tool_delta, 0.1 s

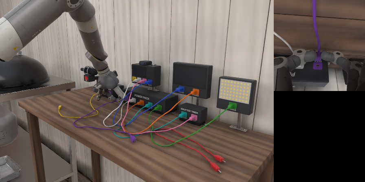R -108 358 1154, 29 91 31, -73 0 68, 8, tips 0 -18 158, 30 121 160, 0 14 160, -30 126 156. Base. Camera 392, 0 25 97, 100 0 0

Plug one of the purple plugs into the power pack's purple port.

R500501501499504500492t500511492i500505495m500483490r500501499 B500500500
